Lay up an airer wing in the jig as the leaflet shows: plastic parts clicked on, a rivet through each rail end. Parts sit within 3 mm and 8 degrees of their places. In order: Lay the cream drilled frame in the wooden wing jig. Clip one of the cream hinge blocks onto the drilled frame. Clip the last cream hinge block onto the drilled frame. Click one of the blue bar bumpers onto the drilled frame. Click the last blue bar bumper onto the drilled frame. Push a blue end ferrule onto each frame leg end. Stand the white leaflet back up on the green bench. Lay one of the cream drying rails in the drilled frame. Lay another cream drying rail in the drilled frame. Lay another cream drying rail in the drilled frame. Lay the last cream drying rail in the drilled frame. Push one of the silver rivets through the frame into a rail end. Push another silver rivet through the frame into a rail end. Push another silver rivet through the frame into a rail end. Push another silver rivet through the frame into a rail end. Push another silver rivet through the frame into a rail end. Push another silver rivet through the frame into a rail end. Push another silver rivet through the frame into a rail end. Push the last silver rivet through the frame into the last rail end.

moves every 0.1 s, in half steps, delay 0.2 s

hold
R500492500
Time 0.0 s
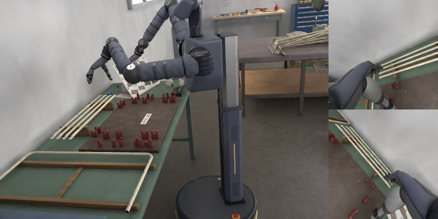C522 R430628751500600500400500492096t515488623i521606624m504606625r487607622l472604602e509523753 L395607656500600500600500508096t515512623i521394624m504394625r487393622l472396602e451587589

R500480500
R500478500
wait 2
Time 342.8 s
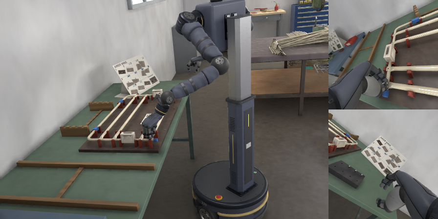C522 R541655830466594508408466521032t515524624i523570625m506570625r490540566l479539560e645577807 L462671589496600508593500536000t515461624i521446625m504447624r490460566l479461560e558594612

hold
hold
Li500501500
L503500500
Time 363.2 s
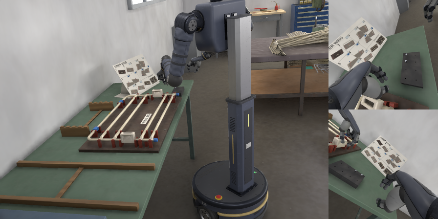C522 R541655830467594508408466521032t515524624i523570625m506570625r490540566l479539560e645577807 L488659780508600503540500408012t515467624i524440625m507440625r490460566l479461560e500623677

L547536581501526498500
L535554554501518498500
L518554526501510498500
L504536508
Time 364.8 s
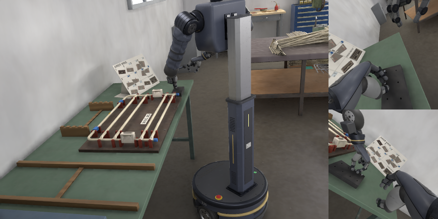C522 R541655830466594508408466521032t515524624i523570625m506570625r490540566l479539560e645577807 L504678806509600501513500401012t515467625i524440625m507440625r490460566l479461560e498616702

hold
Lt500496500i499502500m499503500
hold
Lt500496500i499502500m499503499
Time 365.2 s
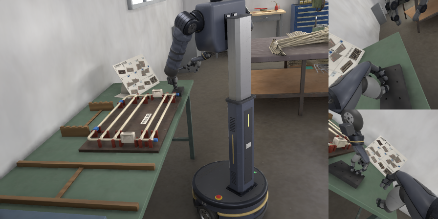C522 R541655830466594508408466521032t515524624i523570625m506570625r490540566l479539560e645577807 L504679805509600501513500401012t515467625i524440625m507440625r490460566l479461560e498616703

Lt501497500i499502500m499504499
Li499502500m499504499
Li499502500m499504499
Lt500499500i499502500
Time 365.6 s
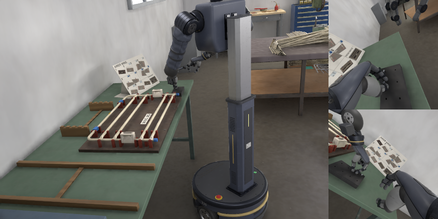C522 R541655830466594508408466521032t515524624i523570625m506570625r490540566l479539560e645577807 L504679805509600501513500401002t515462625i522443625m505445625r490460566l479461560e498616702

Li499502500
hold
hold
L500496500
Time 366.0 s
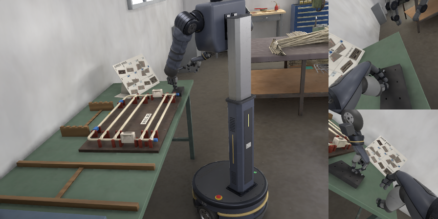C522 R541655830466594508408466521032t515524624i523570625m506570625r490540566l479539560e645577807 L504679805509600501513500401000t516461625i521445625m504448624r490460566l479461560e498616702

L500492500
L500482500
L501470498500498500500
L504454491500484500500
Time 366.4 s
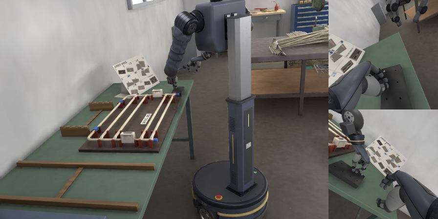C522 R541655830466594508408466521032t515524624i523570625m506570625r490540566l479539560e645577807 L504678806509600501513500401000t516461625i521445625m504448624r490460566l479461560e498616702

L507444480500468500500
L509454472500454500500
L510472467500446500500
L511486466500442500500e548522479
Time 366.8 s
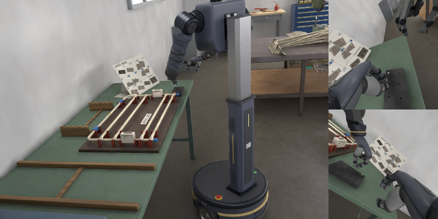C522 R541655830467594507408466521032t515524624i523570625m506570625r490540566l479539560e645577807 L504668803509600503528500404000t516461625i521445625m504448624r490460566l479461560e499618699

L510490467499444502500e530512487
L508494476499458502500e521506496
L505496486500474500500e518504499
L503500492500486500500
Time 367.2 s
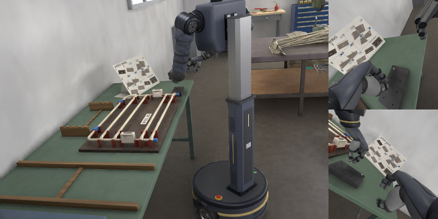C522 R541655830466594508408466521032t515524624i523570625m506570625r490540566l479539560e645577807 L506664796507600506564500423000t516461625i521445625m504448624r490460566l479461560e508622694

hold
hold
hold
L485498494500496500500
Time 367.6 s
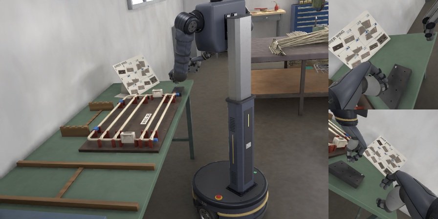C522 R541655830466594508408466521032t515524624i523570625m506570625r490540566l479539560e645577807 L507664795506600507570500429000t516461625i521445625m504448624r490460566l479461560e511623693

L466496482500492500500
L437494465500484500500e454496475
L412492454500476500500e447496467
L394490445500470500500e466500462
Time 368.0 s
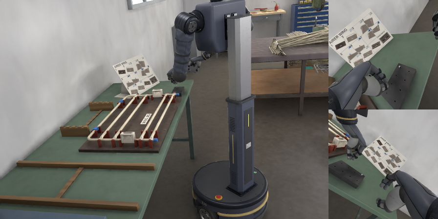C522 R541655830466594507408466521032t515524624i523570625m506570625r490540566l479539560e645577807 L502664792506600507573500432000t516461625i521445625m504448624r490460566l479461560e510623692

L393490439498468499500
L393488436498470499500
L394488435499470502500
L394488432499470502500
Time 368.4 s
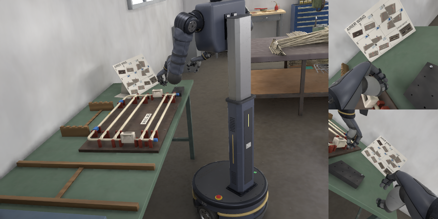C522 R541655830466594508408466521032t515524624i523570625m506570625r490540566l479539560e645577807 L477661779505600508588500452000t516461625i521445625m504448624r490460566l479461560e500623682

L396490429500470500500e467492460
L398490426500470500500e466490459
L402490424499470502500e470490460
L405490420499472502500
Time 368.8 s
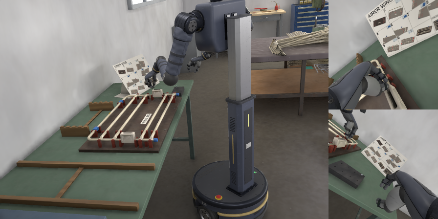C522 R541655830466594508408466521032t515524624i523570625m506570625r490540566l479539560e645577807 L455659764503600509596500472000t516461625i521445625m504448624r490460566l479461560e493621673

L406490419500472500500
L411490412500472500500
L417490407500474500500
L421490402499476502500e479484449
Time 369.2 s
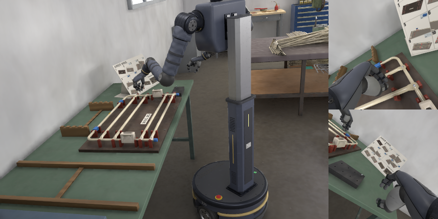C522 R541655830466594508408466521032t515524624i523570625m506570625r490540566l479539560e645577807 L437657749501600509600500491000t516461625i521445625m504448624r490460566l479461560e489620667

L425492400499476502500e480482447
L431492395500476500500e485482444
L436494392500478500500
L445494388500480500500
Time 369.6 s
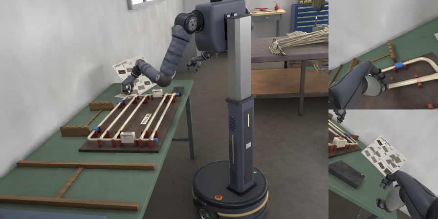C522 R541655830466594508408466521032t515524624i523570625m506570625r490540566l479539560e645577807 L420655728499600509600500509000t516461625i521445625m504448624r490460566l479461560e485616656

L453494384498482499500
L463494379497484500500
L475496378499488502500
L483498377500490500500e523470420
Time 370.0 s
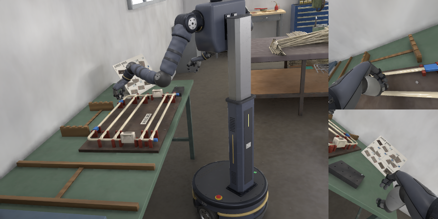C522 R541655830466594508408466521032t515524624i523570625m506570625r490540566l479539560e645577807 L409654703499600509597499523000t516461625i521445625m504448624r490460566l479461560e485612643

L491498376500492500500e529466422
L500498374499492502500e540468425
L505500374499494502500
L509500376500496500500
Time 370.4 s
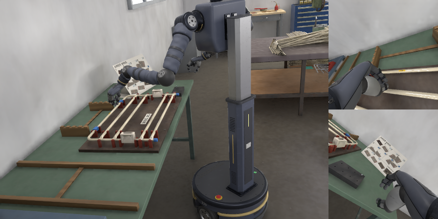C522 R541655830466594508408466521032t515524624i523570625m506570625r490540566l479539560e645577807 L406654677498600509596500530000t516461625i521445625m504448624r490460566l479461560e489606626

L511502376
L513502374498496499500
L513500374e547464451
L513500374500496500500e544462455
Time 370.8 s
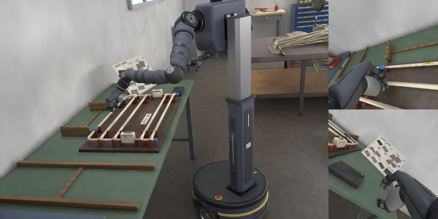C522 R541655830466594507408466521032t515524624i523570625m506570625r490540566l479539560e645577807 L408654650497600509595500532000t516461625i521445625m504448624r490460566l479461560e500600612

L513502374e542462461
L513502374499496502500e535462467
L513502377e531474476
L512510388500496500500e528498493
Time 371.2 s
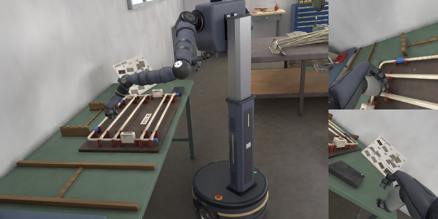C522 R541655830466594508408466521032t515524624i523570625m506570625r490540566l479539560e645577807 L410654623497600509594500534000t516461625i521445625m504448624r490460566l479461560e510592603

L510522404e518514506
L505536441
L503544472
L500536493
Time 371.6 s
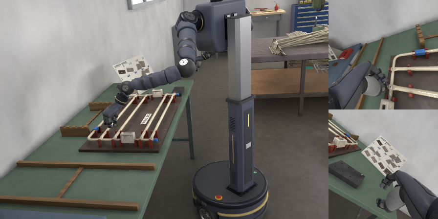C522 R541655830466594508408466521032t515524624i523570625m506570625r490540566l479539560e645577807 L413657600497600509593500536000t516461625i521445625m504448624r490460566l479461560e515590600

L500524500
hold
hold
L500500500
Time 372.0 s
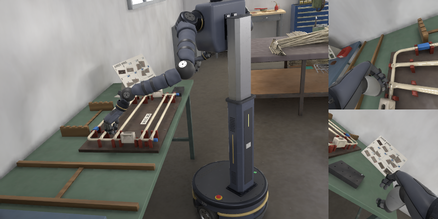C522 R541655830467594508408466521032t515524624i523570625m506570625r490540566l479539560e645577807 L413664599497600509593500536000t516461625i521445625m504448624r490460566l479461560e514593602

hold
L499502502
L496504509
L492510514
L493512510
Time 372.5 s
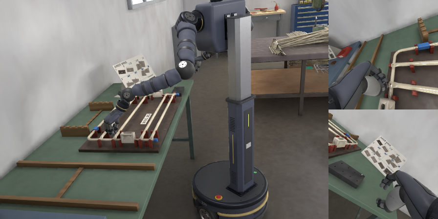C522 R541655830467594508408466521032t515524624i523570625m506570625r490540566l479539560e645577807 L413664599497600509593500536000t516461625i521445625m504448624r490460566l479461560e514593602

L498514503
L500512500
L501512498
L501510498
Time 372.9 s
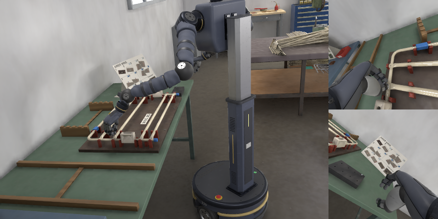C522 R541655830467594508408466521032t515524624i523570625m506570625r490540566l479539560e645577807 L411666601497600509593500536000t516461625i521445625m504448624r490460566l479461560e513594604

L502510501
L499508502
L500506500
L500504500
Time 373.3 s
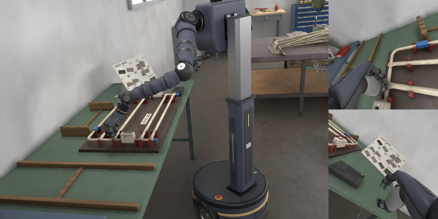C522 R541655830466594508408466521032t515524624i523570625m506570625r490540566l479539560e645577807 L412669601497600509593500536000t516461625i521445625m504448624r490460566l479461560e512596605

hold
L500500500
hold
hold
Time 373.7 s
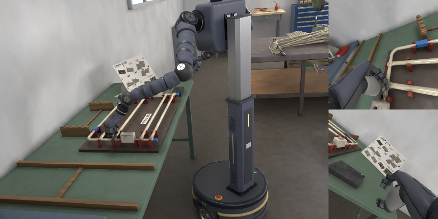C522 R541655830467594508408466521032t515524624i523570625m506570625r490540566l479539560e645577807 L412670601497600509593500536000t516461625i521445625m504448624r490460566l479461560e512596605

L500502500
L501506498
L501506498
hold
hold
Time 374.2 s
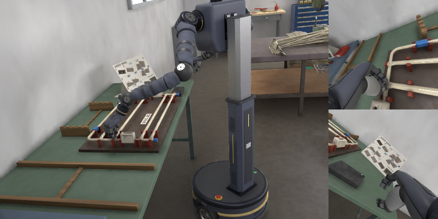C522 R541655830466594508408466521032t515524624i523570625m506570625r490540566l479539560e645577807 L412670601497600509593500536000t516461625i521445625m504448624r490460566l479461560e512596605

L500498500t499505500i503496500m502493502
Lt499508500i503490500m502490502
L500496500i503492500m502491501
L500494500t500504500i501496500m501494500
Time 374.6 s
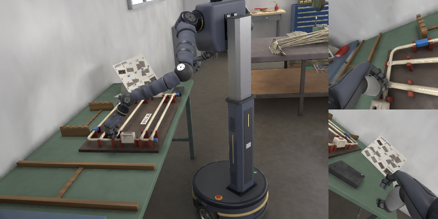C522 R541655830466594508408466521032t515524624i523570625m506570625r490540566l479539560e645577807 L412671600497600509593500536001t515462625i521445625m505446624r490460566l479461560e512596605

hold
hold
hold
Lm500501500
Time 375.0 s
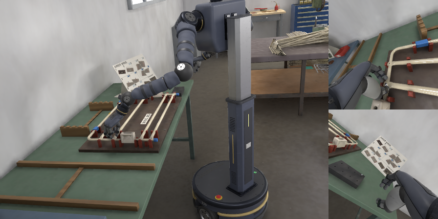C522 R541655830467594508408466521032t515524624i523570625m506570625r490540566l479539560e645577807 L412670601497600509593500536016t515468625i524438625m507437625r490460566l479461560e512596605

L500498500t500498500i500502500m500503500
L500494500t501494499m500501500l500500499
L500484500t500499500m500502500l501500500
L500462500l501500500
L504442508l500500501
L520446540500502500500t500501500
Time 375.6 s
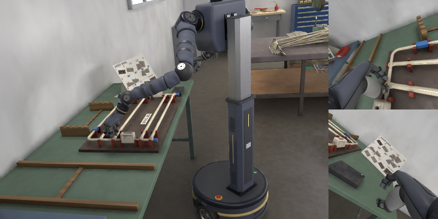C522 R541655830467594508408466521032t515524624i523570625m506570625r490540566l479539560e645577807 L412667601497600509593500536011t515465624i524439625m507439625r490460566l479461559e512595604

L535462577500504500500
L546480602500504500500
L549492615500506500500e538528519
L549498617500506500500e533530523
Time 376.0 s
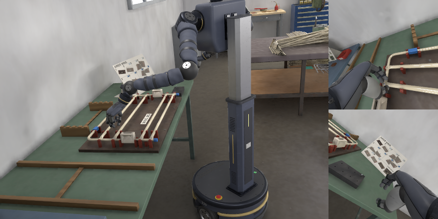C522 R541655830467594508408466521032t515524624i523570625m506570625r490540566l479539560e645577807 L417657611497600508594500535012t515467624i524440625m507440625r490460566l479461560e518594603

L550500616501506498500l500500499
L550500616501506498500
L550498616500506500500
L551498619500506500500
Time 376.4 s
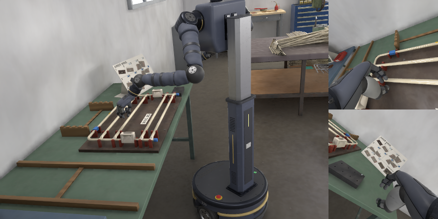C522 R541655830467594508408466521032t515524624i523570625m506570625r490540566l479539560e645577807 L429657639497600508595500531012t515467624i524440625m507440625r490460566l479461559e528603610

L551500619501508498500e511534541
L550500616501510498500e507530540
L549500615501512498500e505532544
L550500616501514498500e504532548
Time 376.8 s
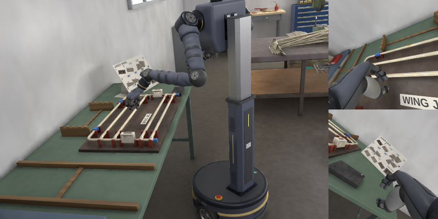C522 R541655830467594508408466521032t515524624i523570625m506570625r490540566l479539560e645577807 L439656664497600508597501525012t515467624i524440625m507440625r490460566l478461559e531611619

L550500616500516500500e500532550
L552500617500518500500e490526543
L552502617501522498500e471520531
L550502616501524498500e467518533
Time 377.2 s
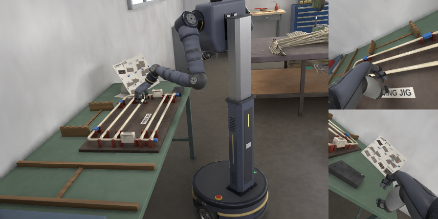C522 R541655830466594508408466521032t515524624i523570625m506570625r490540566l479539560e645577807 L449656686498600508599501516012t515467624i524440625m507440625r490460566l478461559e531616627

L549502615500526500500e475522546
L549502615500530500500e481524556
L550502616501532498500e476522555
L552502617501534498500e463516552
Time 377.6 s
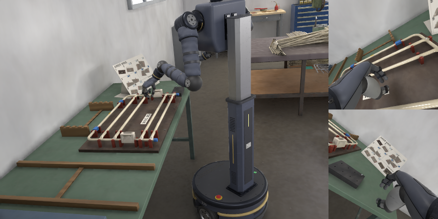C522 R541655830467594508408466521032t515524624i523570625m506570625r490540566l479539560e645577807 L460657711500600508600501498012t515467624i524440625m507440625r490460566l478461559e526621636

L550504616500536500500e450512550
L549504615500540500500e455512556
L549504615501542498500e466512565
L550504616501546498500e468508569
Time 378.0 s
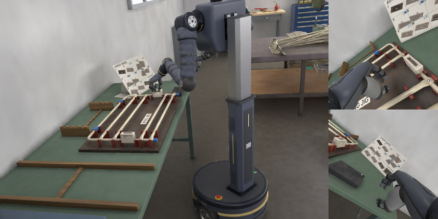C522 R541655830466594508408466521032t515524624i523570625m506570625r490540566l479539560e645577807 L471657736502600508596501472012t515467624i524440625m507440625r490460566l478461559e519625648

L552506617501548498500e449500567
L549506617501550498500e440494570
L547506616501550498500e449492577
L550504616502552497500e444482583
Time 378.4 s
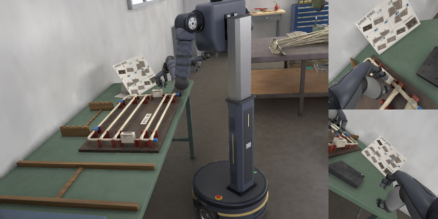C522 R541655830466594508408466521032t515524624i523570625m506570625r490540566l479539560e645577807 L482658761504600506581500442012t515467624i524440625m507440625r490460566l478461559e510626662

L552504617502552497500e439474587
L547504616501550498500e439462594
L550506616501550498500e458460601
L549508615501550498500
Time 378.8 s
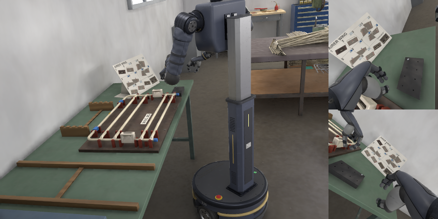C522 R541655830467594508408466521032t515524624i523570625m506570625r490540566l479539560e645577807 L493660786507600504554500416012t515467624i524440625m507440625r490460566l478461559e498622680

L548514609501548498500
L538534586504538498500
L525554559504526498500
L512552527
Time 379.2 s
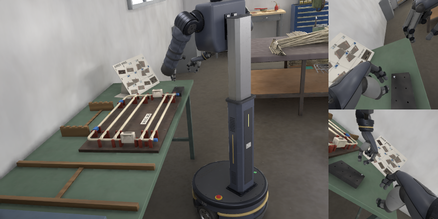C522 R541655830467594508408466521032t515524624i523570625m506570625r490540566l479539560e645577807 L503662809508600501521499402012t515467624i524440625m507440625r490460566l478461559e493614703

L504534508501504498500
L500518500
L500506500
hold
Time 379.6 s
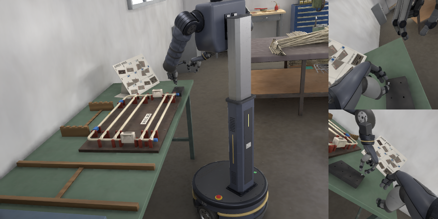C522 R541655830467594508408466521032t515524624i523570625m506570625r490540566l479539560e645577807 L505672814508600500513499401012t515467624i524440625m507440625r490460566l478461559e497610711

hold
L503508502
L505518504
L505524504
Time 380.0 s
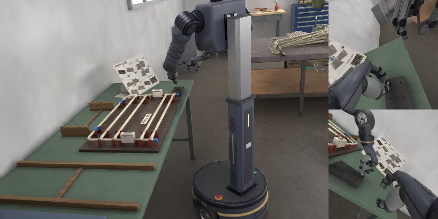C522 R541655830466594508408466521032t515524624i523570625m506570625r490540566l479539560e645577807 L505672815508600501513500401012t515467624i524440625m507440625r490460566l478461559e497610711

L503528502e501496508
L502524501e495492506
L500516500e494494505
Le496496502
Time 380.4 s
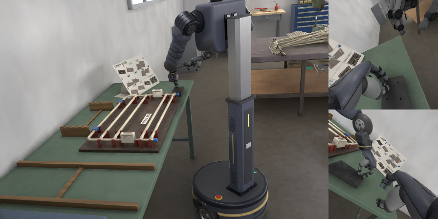C522 R541655830466594508408466521032t515524624i523570625m506570625r490540566l479539560e645577807 L506678815508600501513500401012t515467624i524440625m507440625r490460566l478461559e498610714

L498502499
hold
hold
Lt500496500i499502500m499503500
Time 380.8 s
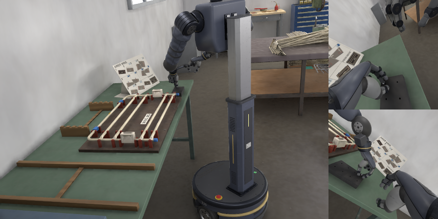C522 R541655830466594508408466521032t515524624i523570625m506570625r490540566l479539560e645577807 L506679815509600501513500401012t515467624i524440625m507440625r490460566l478461559e498609714

hold
Lt500496500i499502500m499503500
Lt500496500i499502500m499503499
Li499502500m499504499
Li499502500m499504499
